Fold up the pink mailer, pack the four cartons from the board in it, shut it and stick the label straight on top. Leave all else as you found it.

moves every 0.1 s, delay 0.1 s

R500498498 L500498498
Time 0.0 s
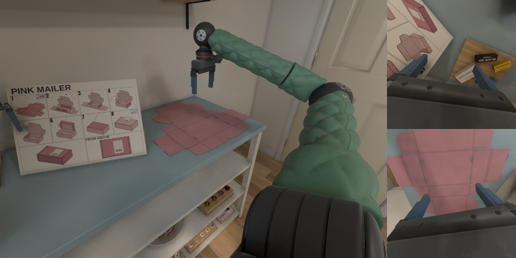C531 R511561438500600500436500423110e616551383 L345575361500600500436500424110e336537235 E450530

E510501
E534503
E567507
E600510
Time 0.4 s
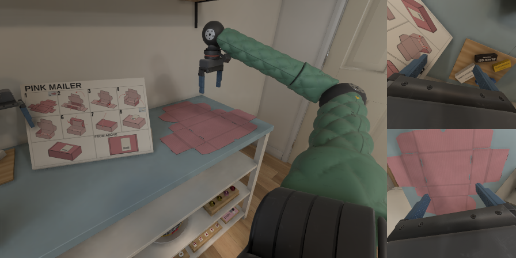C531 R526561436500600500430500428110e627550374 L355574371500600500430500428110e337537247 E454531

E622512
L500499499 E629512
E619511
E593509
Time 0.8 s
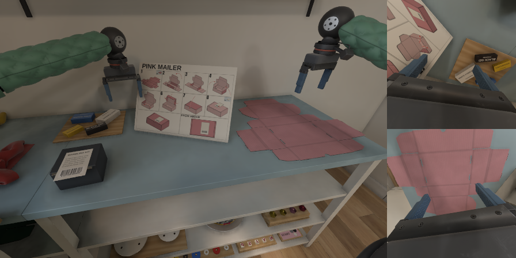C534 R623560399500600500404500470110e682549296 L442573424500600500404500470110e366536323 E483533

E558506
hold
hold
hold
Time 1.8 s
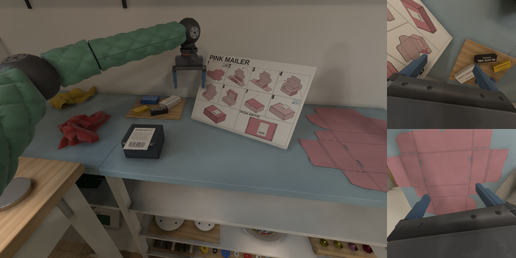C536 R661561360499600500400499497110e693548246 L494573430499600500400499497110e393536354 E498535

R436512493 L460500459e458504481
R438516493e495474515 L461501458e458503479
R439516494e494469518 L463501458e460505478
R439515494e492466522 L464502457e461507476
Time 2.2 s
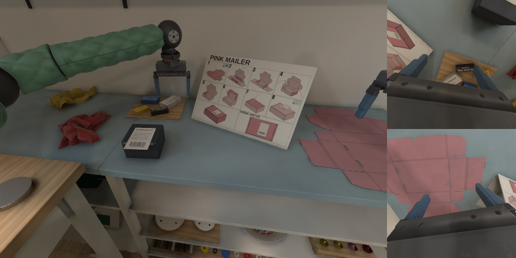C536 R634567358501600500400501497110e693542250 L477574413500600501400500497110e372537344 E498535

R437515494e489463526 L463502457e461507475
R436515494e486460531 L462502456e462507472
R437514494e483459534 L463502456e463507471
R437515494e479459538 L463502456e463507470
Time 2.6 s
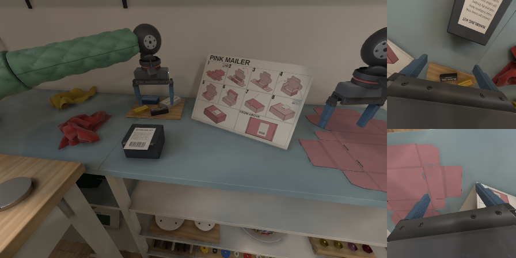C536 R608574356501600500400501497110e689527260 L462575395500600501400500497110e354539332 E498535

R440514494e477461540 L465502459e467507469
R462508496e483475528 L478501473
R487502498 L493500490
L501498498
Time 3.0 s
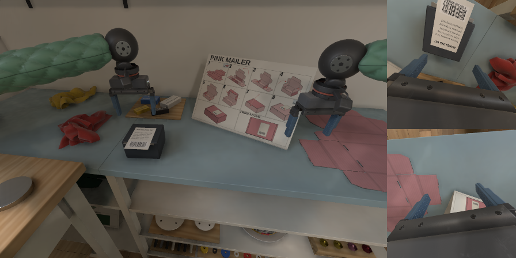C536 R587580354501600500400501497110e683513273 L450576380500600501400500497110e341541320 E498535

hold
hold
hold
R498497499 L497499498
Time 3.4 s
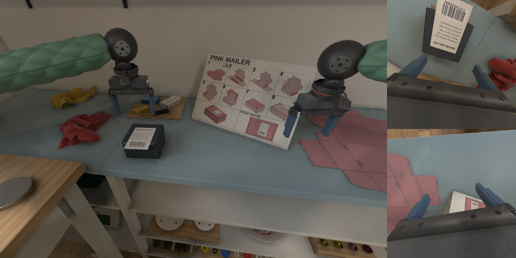C536 R586580354500600500400500497110e682513272 L450576380500600500400500497110e340541320 E498535

R497496498 L497498498
hold
hold
hold
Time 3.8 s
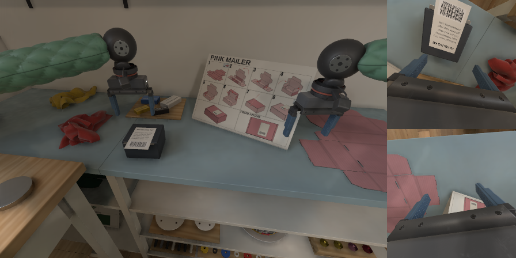C536 R586580354500600500400500497110e682513273 L449576379500600500400500497110e340541319 E498535

R499497499 L499497499
R499492499e497491505 L499493499e502495502
R499485499e497484505 L499486499e502488502
R499478499e498479505 L499478498e502484503
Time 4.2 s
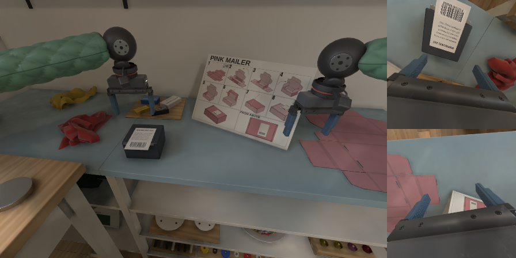C536 R586579354500600500400500497110e682513272 L449576379500600500400500497110e340541319 E498535

R500474498e498477505 L499474498e502482503
R500474499e497475505 L499474499e503479503
R499476499e497476506 L499477499e502480503
R499477499e497476506 L499478499e502481503
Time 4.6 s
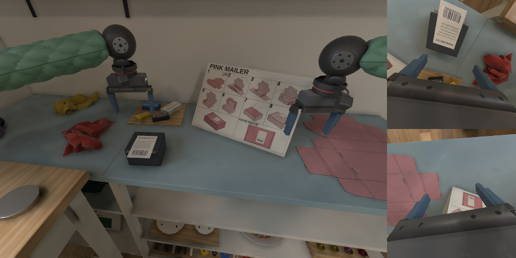C536 R586578354500600500400500497110e682514272 L449574379500600500400500497110e340541319 E498535

R499475499e497474505 L499476499e502479503
R499477499e497475506 L500478499e502480503
R499477499e497476506 L500478499e502481503
R499477499e497476506 L499478499e502481503
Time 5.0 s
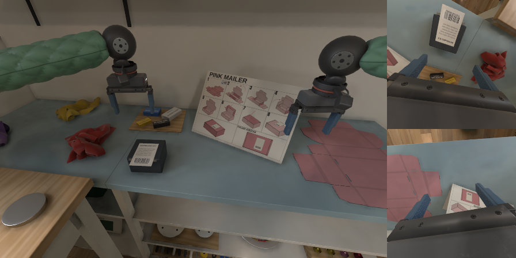C536 R586578354500600500400500497110e682514272 L449575379500600500400500497110e340541319 E498535

R499477499e497476505 L499477499e502481502
R499479498e497477506 L499479498e502482503
R499482498e497477506 L499482498e502483503
R499487499e497480507 L499488499e502487503
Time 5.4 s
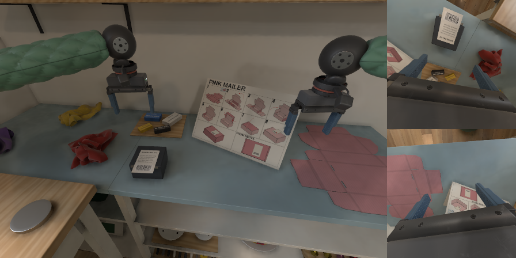C536 R586578353500600500400500497110e682514272 L449575379500600500400500497110e340541319 E498535

L499494499
hold
hold
hold
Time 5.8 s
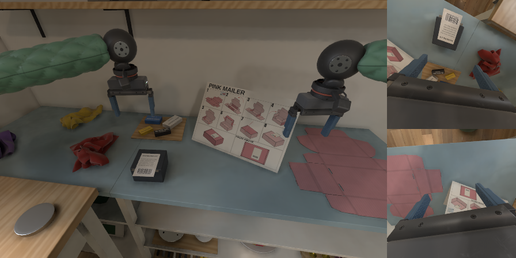C536 R586580354500600500400500497110e682513272 L449576379500600500400500497110e340541319 E498535

hold
hold
B499497500
B498492499
B497486498
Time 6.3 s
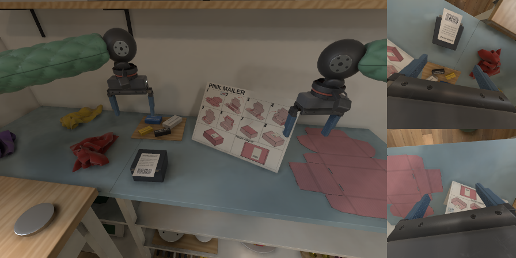C536 R586580354500600500400500497110e683513272 L449576379500600500400500497110e340540319 E498535

B496481497
B495476496
B494470495
L501498499 B493465494
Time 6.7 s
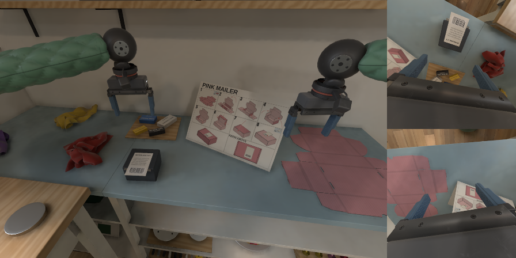C536 R586579353500600500400500497110e683513272 L449576379500600500400500497110e341540319 E498535

B492461494
B491457493
B490453492
B489449492
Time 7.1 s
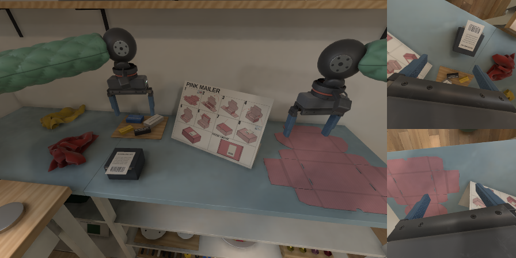C536 R586580353500600500400500497110e683513272 L449576379500600500400500497110e340540319 E498535

B488445491
B488444491
B487440490
B487439490
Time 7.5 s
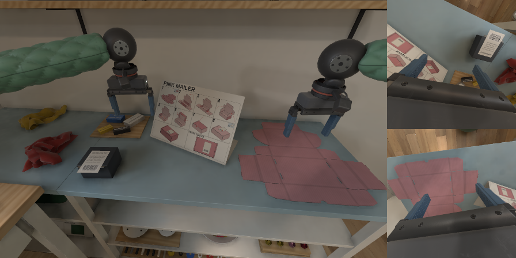C536 R586579353500600500400500497110e683513272 L449576379500600500400500497110e340540319 E498535

B487438490
B487438490
B486437490
B486436490
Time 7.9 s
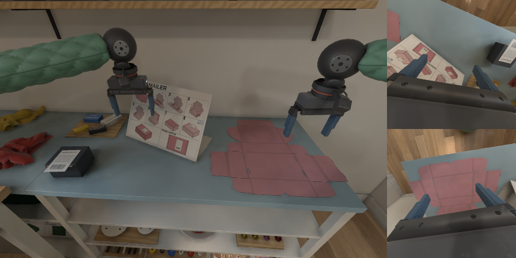C536 R586580354500600500400500497110e682513272 L449576379500600500400500497110e340540319 E498535

B487438490
B487438490
B487440490
B487441491
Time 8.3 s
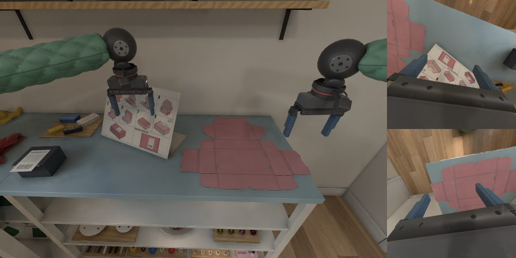C536 R586580354500600500400500497110e682513272 L449576379500600500400500497110e339540319 E498535

B488444491
B489447491
B489450492
B490454493
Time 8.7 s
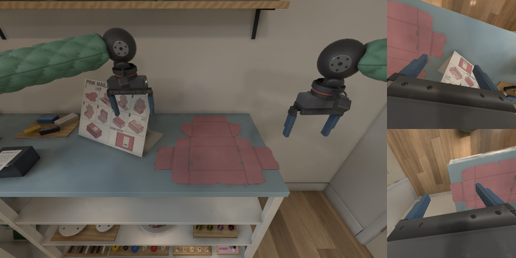C536 R585580354500600500400500497110e682513273 L449576379500600500400500497110e339540319 E498535

B492460494
B492464494
B493468495
B495473496
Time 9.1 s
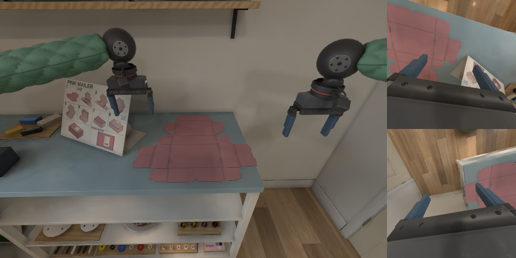C536 R585580354500600500400500497110e681512273 L449576379500600500400500497110e339541319 E498535

B496478496
B496484497
B497490498
B499494499
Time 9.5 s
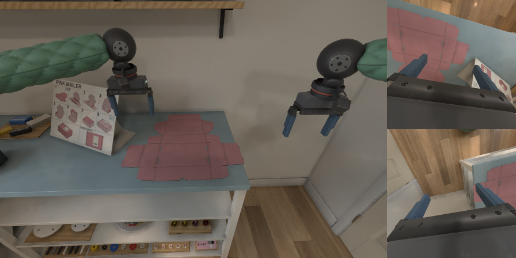C536 R585580354500600500400500497110e681512273 L449576379500600500400500497110e339541319 E498535

hold
hold
hold
hold
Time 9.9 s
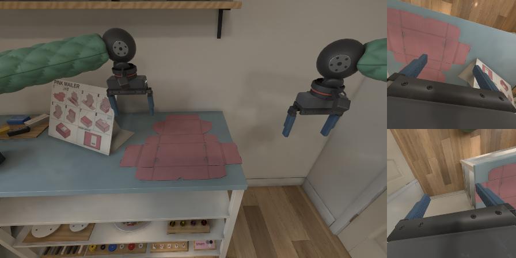C536 R585580354500600500400500497110e682513273 L449576379500600500400500497110e340541319 E498535

R487509518500500500460 L496512509500500500460
R474519537500500500460 L491526520500500500460
R466524548500500500460e460471561 L487535527500500500460
R466523548501500500460e459478558 L488534526
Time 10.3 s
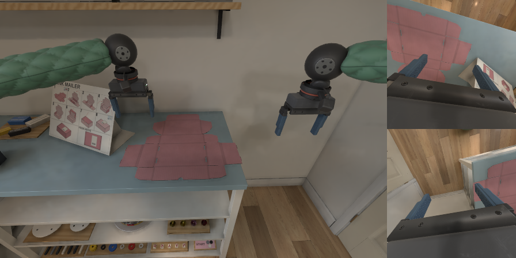C535 R580584362500600500400500497096e676508283 L447581384500600500400500497109e339544320 E498535

R467522546501500500460e459486557 L490531524501500500460
R469521544501500500460e459494556 L491529522501500500460
R469522545501500500465e456498557 L491530523501500500460
R468523546e456503555 L491532524501500500471
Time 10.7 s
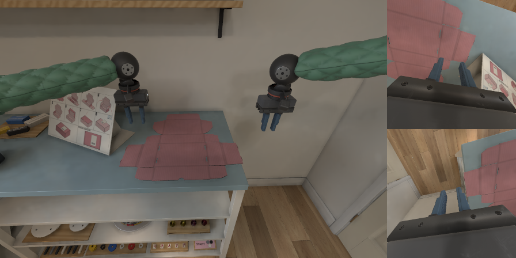C536 R568594381500600499400500497015e661500304 L444596394500600500400500497029e341550320 E498535

R468523546e456507551 L491531524
R467524547e455512550 L490533523
R468525545e456516547 L490532523
R470528543e456520545 L491533522
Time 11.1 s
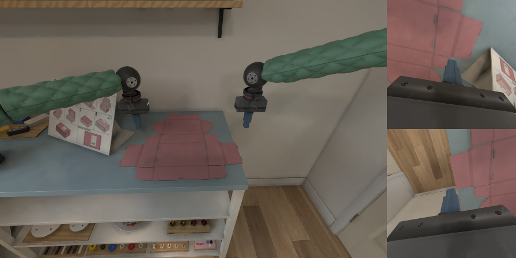C536 R554605401501600499400501497000e643502324 L440610405500600500400500497000e343556323 E498535

R475535537e459525541 L493532521
R477544532e462532539 L493534521
R481549526e466536535 L493532521
R484550522e469538531 L493533519
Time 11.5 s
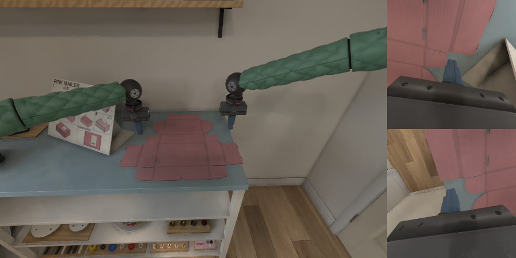C536 R543620417501600499400501497000e628510339 L436625414500600500400500497000e347562325 E498535

R489538513e483538521 L497526512
R494522504e495536513 L500518504
R499511499e502530507 L502510499
R500507498e501525506 L502506498
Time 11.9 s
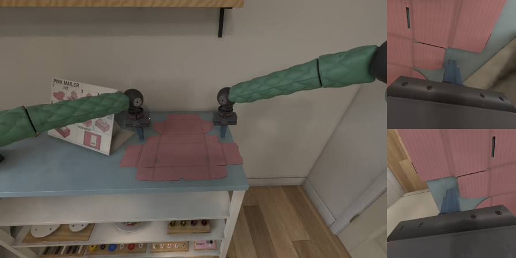C536 R538637423501600499400501497000e622523346 L434637420500600500400500497000e349567326 E498535

R500506499e499523506 L501505499500500500500
R500505500e499521505 L501505499
hold
hold
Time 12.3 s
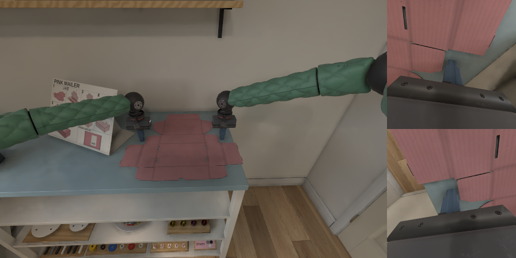C536 R537640424500600500400500497000e624530348 L435640420500600500400500497000e349568327 E498535

R497501500 L504501499
R493500499 L507500500
R492500499 L508500500
R493500499 L508500499
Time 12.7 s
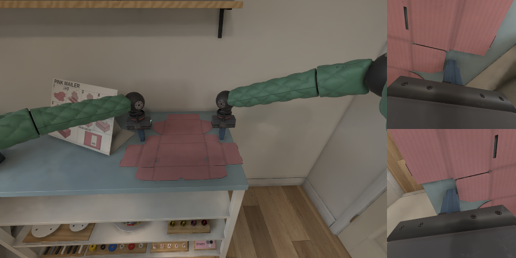C536 R536640424500600500400500497000e623530349 L435640421500600500400500497000e350568328 E498535

R495500499 L507500499
L506500499
R502500498 L511500499
R508500499 L517500499
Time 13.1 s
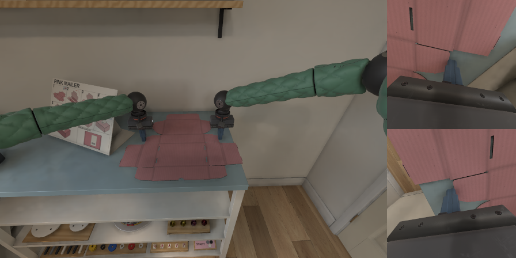C536 R535640424501600500400501497000e622530349 L437640421499600500400499496000e351568329 E498535

R513500499 L521500499
R515500499 L523500499e515503512
R515500499e504506499 L524500499
R514499499e503504499 L523500499
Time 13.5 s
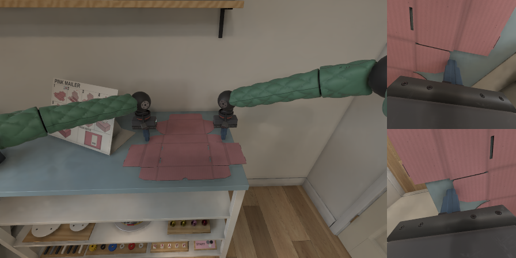C536 R539640424501600500400501497000e626531347 L441640421498600500400498496000e355568331 E498535

R508497499 L517497499
R501494499 L510494499
R497489499 L507490499
R495485499 L507486499
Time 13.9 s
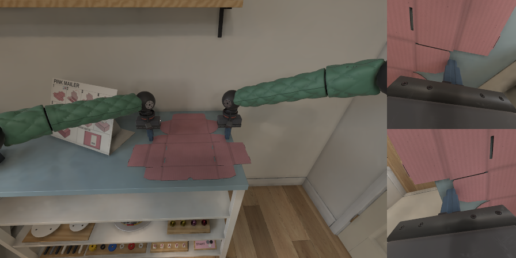C536 R544639424501600500400501497000e628529345 L446639421498600500400498496000e356567333 E498535

R493483498 L509483498
R492484498 L510482499
R489484498 L511483499
R489485499500500502500e491499505 L512485499
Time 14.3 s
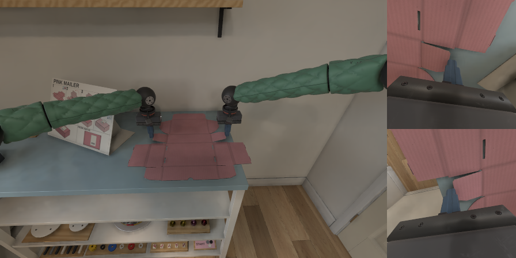C536 R543634424502600500400502497000e628527345 L448633421498600500400498496000e357565334 E498535

R496489499500500504500 L505490499500501496500
R505496499500500506500 L496497499500501494500
R512508499500500507500 L489508499501500493500
R513515500500500507500 L488515498501500493500
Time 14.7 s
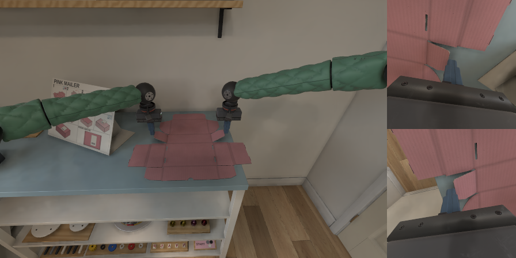C536 R542630424498600500400498497000e630526343 L448630421502600500400502497000e356565333 E498535

R506520499500500507500 L494520498500500493500
R498519499500500507500e500522504 L502518499500500493500e502515499
R493510499500500506500 L507511500500500494500
R492500499500500504500 L508500500501499496500
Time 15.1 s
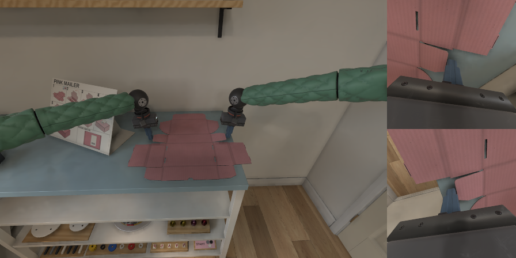C536 R545638424488599499401488497000e635533341 L446638420512599500401512497000e352570329 E498535

R491491498500500504500 L510492499501500495500
R488488498500500506500 L512488498500500494500
R484487498500500508500 L516487498500500493500
R480487498500500508500 L521487499500500493500
